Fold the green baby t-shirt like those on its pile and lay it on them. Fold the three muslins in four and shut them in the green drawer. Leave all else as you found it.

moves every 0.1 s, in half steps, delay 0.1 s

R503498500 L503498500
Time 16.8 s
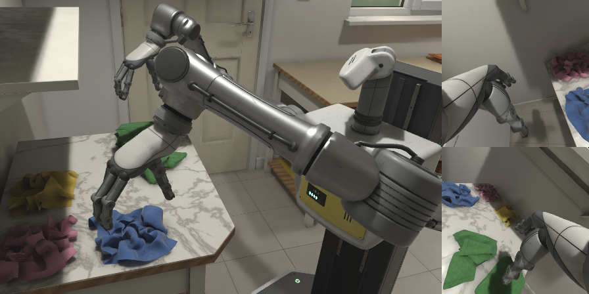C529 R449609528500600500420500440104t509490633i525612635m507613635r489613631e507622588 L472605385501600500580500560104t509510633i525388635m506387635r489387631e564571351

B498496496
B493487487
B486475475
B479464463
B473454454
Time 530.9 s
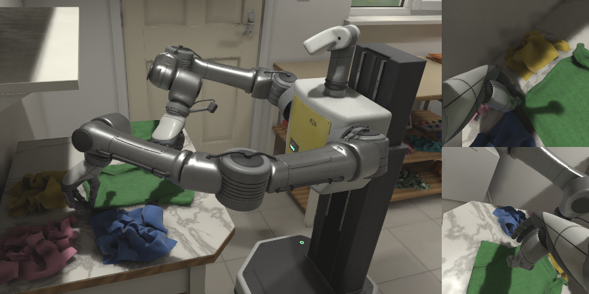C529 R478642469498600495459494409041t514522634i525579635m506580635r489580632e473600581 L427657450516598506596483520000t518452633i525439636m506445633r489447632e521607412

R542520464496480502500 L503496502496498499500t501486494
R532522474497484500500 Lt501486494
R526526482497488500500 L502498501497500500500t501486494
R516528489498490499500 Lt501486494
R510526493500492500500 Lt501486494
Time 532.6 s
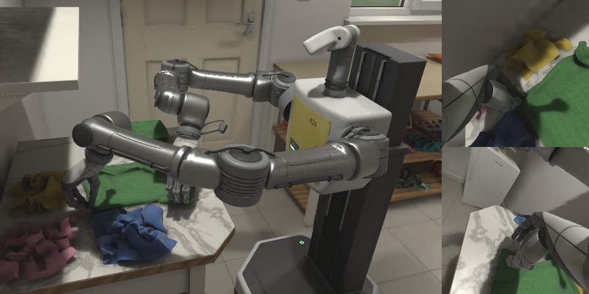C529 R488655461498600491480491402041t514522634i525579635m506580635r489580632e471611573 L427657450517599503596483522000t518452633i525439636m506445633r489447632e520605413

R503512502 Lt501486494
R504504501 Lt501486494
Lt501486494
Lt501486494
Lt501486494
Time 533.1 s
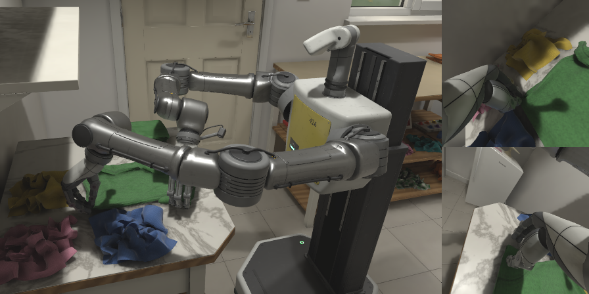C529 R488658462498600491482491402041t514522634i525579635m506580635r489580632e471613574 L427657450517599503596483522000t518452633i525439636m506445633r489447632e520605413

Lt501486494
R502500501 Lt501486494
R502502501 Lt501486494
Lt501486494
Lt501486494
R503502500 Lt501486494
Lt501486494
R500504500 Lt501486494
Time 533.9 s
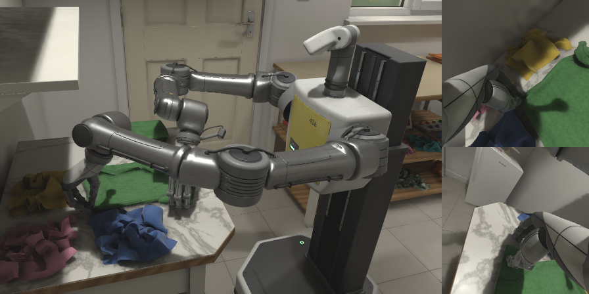C529 R488659462498600491482491402041t514522634i525579635m506580635r489580632e471613574 L427657450517599503596483522000t518452633i525439636m506445633r489447632e520605413

Rt501504500i500497500m500496500r500496500 Lt501486494
Rt500503500i500499500m500499500r500494500 Lt501486494
Rt501509498i500496499m500498499 Lt501486494
Rt500502500i500498500m500498500r500499500 Lt501486494
R503502500t500504499i500498500m500498500r500498500 Lt501486494
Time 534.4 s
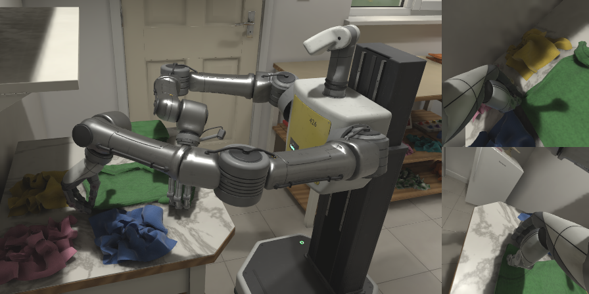C529 R488659461498600492482491402036t514526634i525577635m506578635r489575632e471614574 L427657450517599503596483522000t518452633i525439636m506445633r489447632e520605413

Rt500508499i500496500m500497500r500498500 Lt501486494
Rt500500501i500499500r500497500 Lt501486494
R502500501t500500501i500497500m500496500 Lt501486494
Rt500501500m500498500r500497500 Lt501486494
R502502501t501511497i500493499m500496499r500496500 Lt501486494
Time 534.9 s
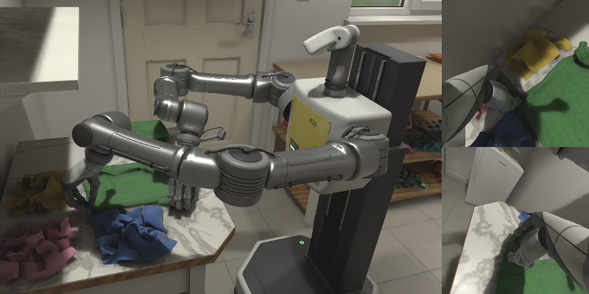C529 R488660461498600491482491402027t515530634i525574635m506574635r489572632e471614574 L427657450517599503596483522000t518452633i525439636m506445633r489447632e520605413

Rt501517495i499491498m500495499 Lt501486494
R503502500t501513497m500496499r500497500 Lt501486494
Rt499505499i500497499r500498500 Lt501486494
R503502500t498497501m500499500r500497500 Lt501486494
R502504501t498495502i500502501r500497500 Lt501486494
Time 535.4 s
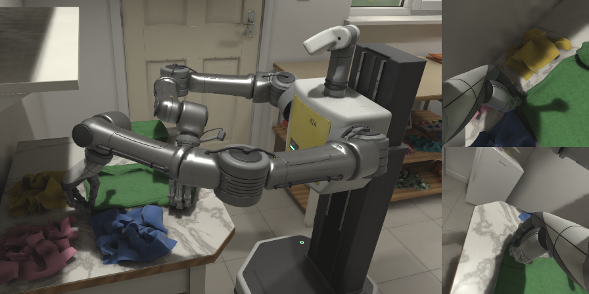C529 R488660461498600491482491402006t518545630i524565633m506568634r489568632e471614574 L427657450517599503596483522000t518452633i525439636m506445633r489447632e520605413

R502504501t498494502m500500501 Lt501486494
R502504501t498494502i500503501 Lt501486494
Rt498493502 Lt501486494
R502506501i501501501r500499500 Lt501486494
Rt498492502 Lt501486494
R502504501t499496502i500498500 Lt501486494
Rt499501500i499495498m500498499 Lt501486494
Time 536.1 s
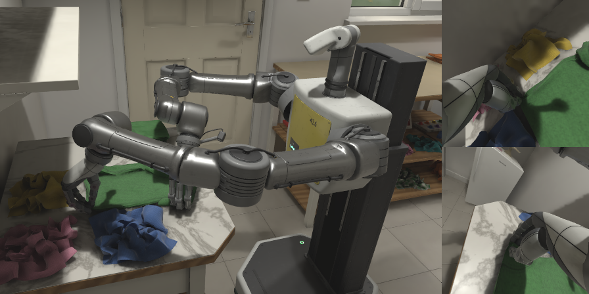C529 R488661461498600491482491402010t517542631i525568635m506568635r489564632e471615573 L427657450517599503596483522000t518452633i525439636m506445633r489447632e520605413

Rt500507498i499492498m500496499 Lt501486494
Rt500510497i499492498m500495499 Lt501486494
Rt500509497m500496499r500499500 Lt501486494
Rt500509497i499494498m500496499r500498500 Lt501486494
Rt500509497 Lt501486494
Rt500509497r500498500 Lt501486494
Rt500509497i500493498m500497499 Lt501486494
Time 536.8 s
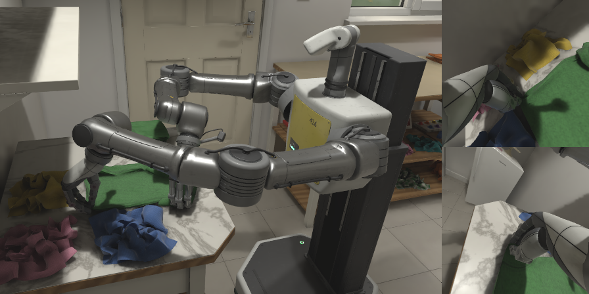C529 R488661461498600491482491402001t518546631i524563634m507563634r489562632e471615574 L427657450517599503596483522000t518452633i525439636m506445633r489447632e520605413

Rt500509497r500498500 Lt501486494
R502504501t500509497i499492498m500496499 Lt501486494
Rt500510497 Lt501486494
Rt500510496r500499499 Lt501486494
Rt500511496i499491497m500496499r500498499 Lt501486494
Rt500511496m500495499 Lt501486494
Rt500511496 Lt501486494
Rt500511496i499490497 Lt501486494
Rt500512496m499495498r500499500 Lt501486494
Rt500512496 Lt501486494
Rt501512495r500498500 Lt501486494
Rt501512495i498489496m500494498 Lt501486494e498512503
Rt501512495 Lt501486494e496532502
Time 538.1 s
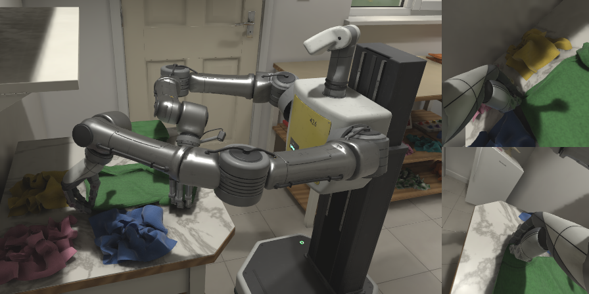C529 R488661461498600491482491402000t518547632i525562635m506562635r489558631e471615574 L427657450517599503596483522000t518452633i525439636m506445633r489447632e520605413

Rt501512495 Lt501486494e491544506
Rt501512495 Lt501486494e492554507
Rt501513495 Lt501486494e490554510
Rt501513495 Lt501486494e491552511
Rt501513495 Lt501486494e493548515
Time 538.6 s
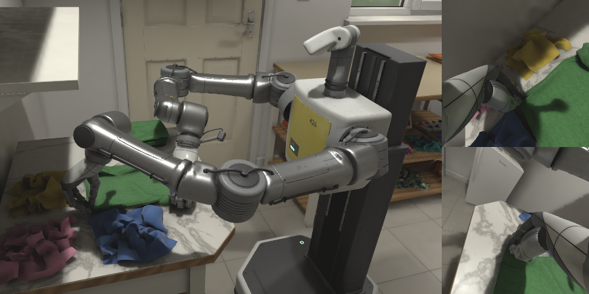C529 R488661461498600491482491402000t518546632i525562635m507562635r489558631e471615574 L427657450517599503596483522000t518452633i525439636m506445633r489447632e519616413

R500504500498500499500t501513495 Lt501486494e495538514
R500500503t501513495 Lt501486494
R499494504494500498500t501513495 L502496501496500499500t501486494
R498486509490502497500t501513495 L500494503494500498500t501486494
R497476513487502497500t501513495r500499500 L500490507492500497500t501486494
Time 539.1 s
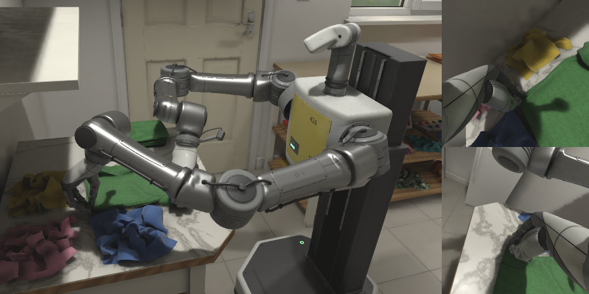C529 R488660461500599489482489402000t518546632i525562635m507562635r489558631e471615575 L427657450517598502596483522000t518452633i525439636m506445633r489447632e518622415

R498472516485502496500t501513494 L500490510492498497500t501486494
R497476518484504495500t501513495 L499490512490498497500t501486494
R495480519483504492500t501513495 L497490513490500497500t501486494
R493484522483504492500t501513495 L497488518488500496500t501486494
R493486525482506491500t501513495 L495488519485500496500t501486494
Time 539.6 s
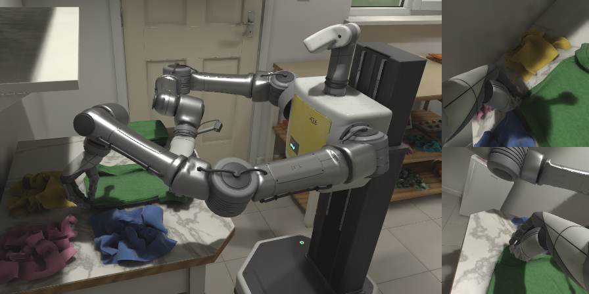C529 R487654465504597475478476405000t518547632i525562635m507561635r489557631e471617585 L426655452520598494595481524000t518452633i525439636m506445633r489447632e516618420

R493490530480508493500t501513495i498489496m500494498 L496488525484500495500t501486494
R493492532480506493500t501513495 L495488526484500495500t501486494
R491494531482506491500t501513495 L494490531484500495500t501486494
R491496531482506491500t501514494i499488496r500499500 L494490531484500495500t501486494
R491498531483508492500t501514494 L495494529484500495500t501486494
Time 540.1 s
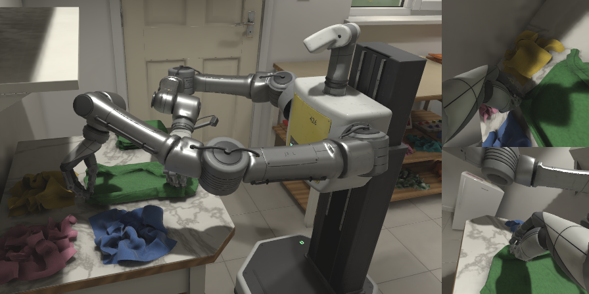C529 R484652473509590457470462413000t518547632i525562635m507561636r489557631e475625602 L424652459526594479594480528000t518452633i525439636m506445633r489447632e511611434

R494500531484508491500t501514494m499494497 L495498529484502495500t501486494
R493502530486508492500t501514495 L495502529484502495500t501486494
R494506528486506492500t501514495 L494504528484500495500t501486494
R494506528486508492500t501514495 L494504528484500495500t501486494
R494506528487508490500t501514494r500499500 L495504529482500497500t501486494
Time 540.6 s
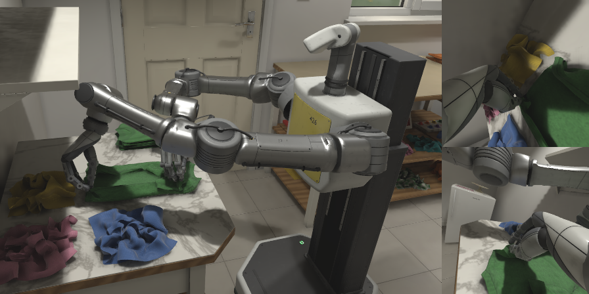C529 R482652481512583445461453421000t518547633i526562636m506561635r489556631e481631614 L422653466530589466593480530000t518452633i525439636m506445633r489447632e507607450

R495508529489508491500t501514494 L497506528482500497500t501486494
R495510526489506491500t501514494i497488495 L497508528484500495500t501486494
R496510522490506493500t501514494 L495510524485500496500t501486494
R495512519493506492500t501514494 L496512522487500497500t501486494
R499510514495506494500t501514494 L502514517490502497500t501486494
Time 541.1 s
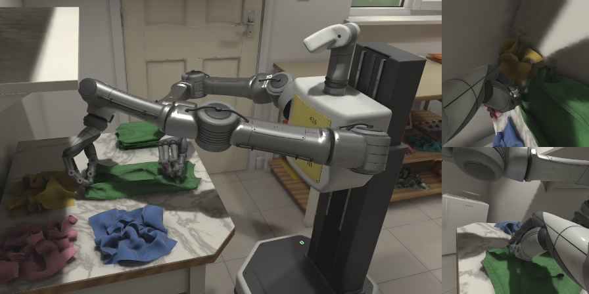C529 R480655487515576437453449428000t518547633i525562635m506560635r489555631e487635623 L420655472534582454592480533000t518452633i525439636m506445633r489447632e508605472

R501506508495504496500t501514494 L507510513491502498500t501486494e507512543
R502502504497502498500t501514494 L506504502t501486494e502516504
Rt501514494 Lt501486494
Rt501514494 L506494495t501486494
Rt501514494 Lt501486494
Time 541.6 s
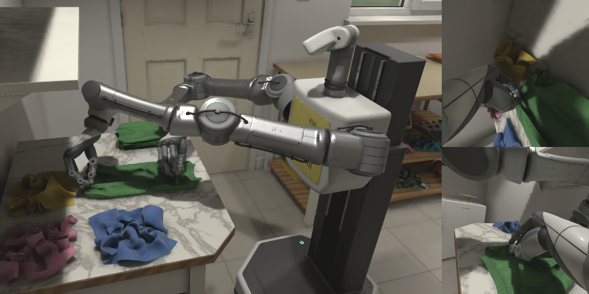C529 R479656489515574435450449430000t518547633i525562635m506560635r489555631e488637625 L419657474535580451592480533000t518452633i525439636m506445633r489447632e508607477

Rt501514494 Lt501486494
Rt501514494 Lt501486494
Rt501514494 Lt501486494
R505498494t501514494 L509498494t501486494
Rt501514494 Lt501486494
Rt501514494 Lt501486494
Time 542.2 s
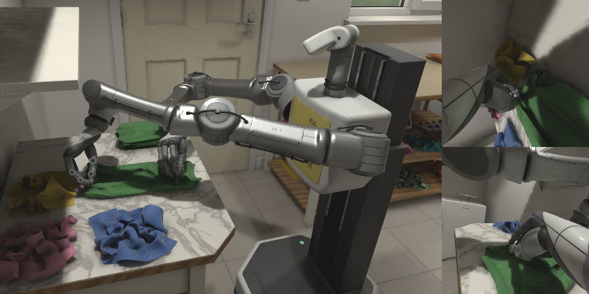C529 R479656489515574435450449430000t518547633i525562635m506560635r489555631e488638625 L419656474534580450592481533000t518452633i525439636m506445633r489447632e508608476

Rt501514494 Lt501486494
Rt501514494 Lt501486494
Rt501514494 Lt501486494
R503498500t501514494 L508496499t501486494e502496507
R503496500t501514494 L508496499502500501500t501486494e502494504
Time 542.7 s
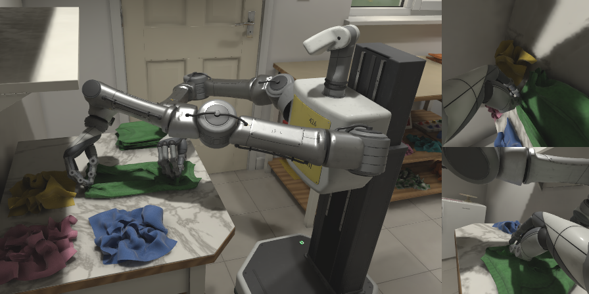C529 R480656488515574435450449430000t518547633i525562635m506560635r489555631e488638624 L420657474534580451592481533000t518452633i525439636m506445633r489447632e508608475

R503492502500502500500t501514494 L510492500503500502500t501486494e499498489
R501488506501504498500t501514494 L513490500502500504500t501486494e496504472
R500488507t501514494 L512492501504502505500t501486494e496504466
R501490508501504498500t501514494 L510494503504502505500t501486494e496506472
R501494508t501514494 L508498503505502504500t501486494e498504483
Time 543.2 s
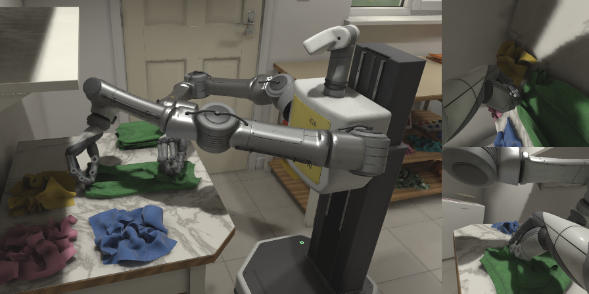C529 R479654490515575435448450431000t518547633i525562635m506560635r489555631e488636626 L420655475531582451593483532000t518452633i525439636m506445633r489447632e507609467

R500500510t501514494 L506504505506500502500t501486494
R500506510t501514494 L504506505508500503500t501486494
R500508510t501514494 L504510505510500503500t501486494
R501504506504500501500t500511496i498490497m500495498r500501500 L503508502t501489496i498513496m500501500r500499500
R502500504507500500500t499502499i499495498m500498499r500504500 L503502500506500502500t500498499i499507497m500498501r500496500e499496502
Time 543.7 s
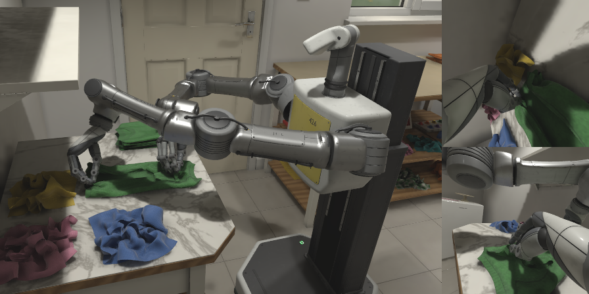C529 R478655493514575435447450431000t518547633i525562635m506560635r489555631e490635628 L421657476529585456594484530000t518452633i525439636m506445633r489447632e507610464

R503498502509500502500t499493501i500500499m500502500r500507500 Lt499508501i499500499m500493502r500492500e502494501
R503498502509500504500t499493502i500499500m500501500r500505500 L506496499506500502500t499506502i499502499m500496502r500495500
R502498501509500504500t498490501i500503500m501505500r500506500 Lt498509502i500497500m500495501r500494500
R502498501509500504500t499495501i500502500m500502500r500502500 L504498498504500501500t499504501i500498500m500498500r500497500
R502498504509500502500t499495500i500504500m500504500r500505500 L503498500503500502500t499505500i500495500m500495500r500495500
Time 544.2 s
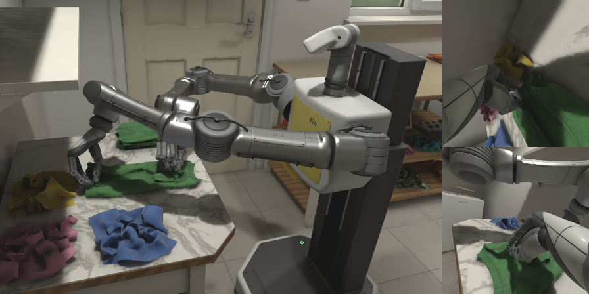C529 R478655494513579440448454428006t517540634i525562635m506562635r489562631e489632628 L421658477528587459594483530003t517459635i525440635m506440636r489440632e507610461

R502498504509500502500t500499500i500501500m500501500r500502500 L503498500505500504500t500499500i500499500m501500500r500499500
R501496506514502505500t500497500i500504500m500504500r500504500 L506496499509502504500t500502500i500497500m500497500r500497500
R501496508521504506500t500499500i500501500m500501500r500501500 L507492498514502505500t500500499i500499500m501500500r500499500e502498468
R501496511527504508500t500497500i500503500m500503500r500503500 L510486497517502508500t499504500i500496500m500496500r500496500
R500496513530504507500t500499500i500501500m500501500r500501500 L511478499518504509500t500501500i501500500m500499500r499500500
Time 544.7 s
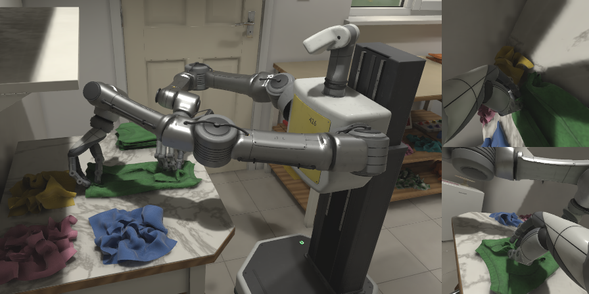C529 R477656496509586450449461424016t516535634i525566635m506567635r489567631e488627627 L421657477525590465595484528011t516462635i525436635m507436635r489435632e507610456

R502494514527504508500t499497500i500504500m500504500r500503500 L516476499520506510500t499504500i500497500m500497500r500497500
R503492512524504505500t500499500i500501500m500501500r500501500 L520474497517508511500t500501500i500499500m500499500r500499500
R505484514519504505500t499496500i500504500m500504500r500504500 L525472494517510511500t499504500i500496500m500496500r500496500
R507476513518506506500t500499500i500501500m500501500r500501500 L532470492517512511500t500501500i500499500m500499500r500499500
R510466513518506506500t499496500i500504500m500504500r500504500 L540466488517512511500t499504500i500497500m500496500r500497500
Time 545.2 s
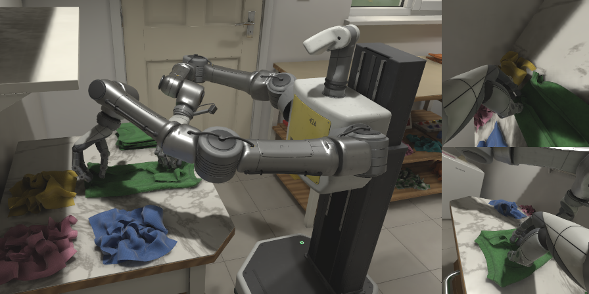C529 R477654501502595470447476419023t515531634i525570635m506571635r489571631e485616623 L424651477513597479598491518019t516467635i525432635m507432635r489431632e510612435

R513460510518504503500t500499500i500501500m500501500r500501500 L545464484517512511500t500501500i499500500m499500500r500499500
R513460510516504502500t499496500i500504500m500504500r500504500 L547464485517512508500t499503500i500496500m500497500r500496500
R514462508515504504500t500499500i500501500m500501500r500501500 L545466484514510508500t500500499i500499500m500499500r500499500
R512468507512502504500t499496500i500504500m500504500r500504500 L534474488509508504500t499503500i500496500m500496500r500497500e516512462
R509478502508502503500 L524482491506506502500t499506500i500494500m500494500r500495500e509510479
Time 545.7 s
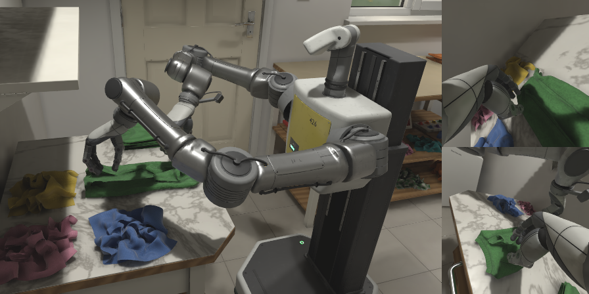C529 R479646505498598483444485418030t515528634i525574635m506574635r489575631e484608620 L434644475503600491600497508024t515469634i525429635m506429635r489428632e516613420

R504490501 L514492495e504508491
L507496498503500500500
Li500499500
hold
hold
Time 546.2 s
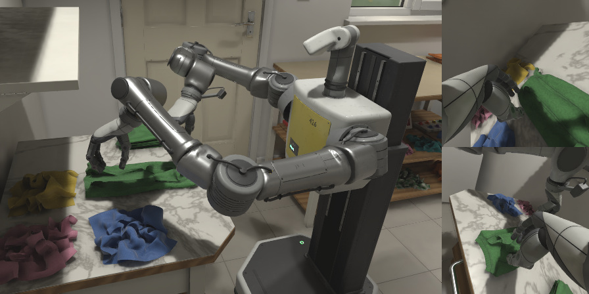C529 R480643505497599486444487418035t514525634i525576635m506577635r489577631e483606618 L437641474502600494600498506036t514475634i525423635m506423635r489423632e518615416

R503498500
L500498500
L499498502
R503498500
L501500498
hold
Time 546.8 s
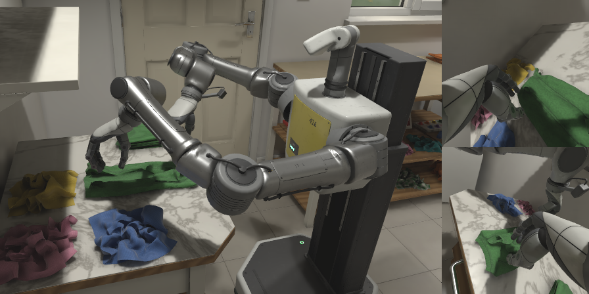C529 R480643505497599486444487418035t514525634i525576635m506577635r489577631e483606619 L436641474502600494600498506036t514475634i525423635m506423635r489423632e517614417

hold
R502498501 L516498499500502503500
R503498502 L531498499500504503500
R505498504502500501500 L557496498502508504500
R505498506504502501500t500499500i500501500r500501500 L578496497505512504500t500501500m500499500r500499500
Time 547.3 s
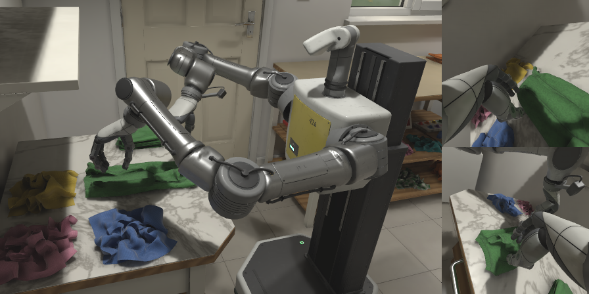C529 R480643506497599486444487418035t514525634i525576635m506577635r489577631e484606619 L440642474501600494600499504036t514475634i525423635m506423635r489423632e519615414

R506498509504502501500 L594498499505516504500e539524442
R507500510503502502500e502498504 L603500501505520506500e541528443
R507502510505502504500e502494501 L603500503505520506500e543526447
R507502510506502502500t500499500m500501500 L598500507505520506500i500499500r500499500e540524450
R507502508504502501500 L587500511505518504500
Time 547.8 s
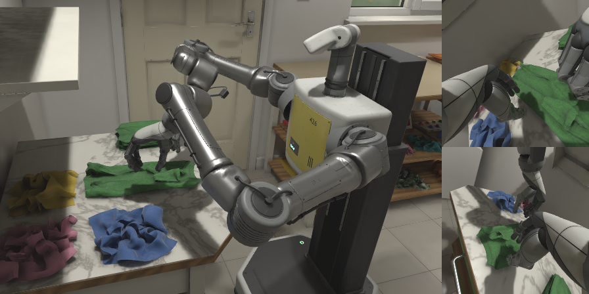C529 R481643509495599490443489419036t514524634i525577635m506577635r489578631e484604620 L464642475493600498599506489037t514476634i525423635m506422635r488422632e529620400

R508504506503502502500 L579500515505518504500
R510506507500502503500 L572504518503516502500
R510508507 L567510518503512502500
R510512507499500502500 L560518521500510503500
R511516506499500502500 L554524519500510503500
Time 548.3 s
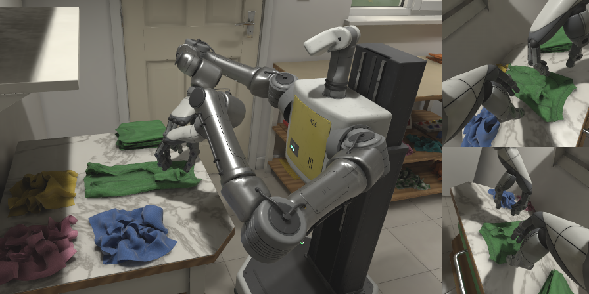C529 R483645511493599491442489420038t514524634i525577635m506578635r489578631e485604621 L482643479489599503596512476038t514476634i525422635m506422635r488421632e535623392

R511518506496500502500 L548526516502508501500
R508516503 L537524514502506501500e506528495
R506510502 L524518511502506501500
R504506501 L515512507502504501500
hold
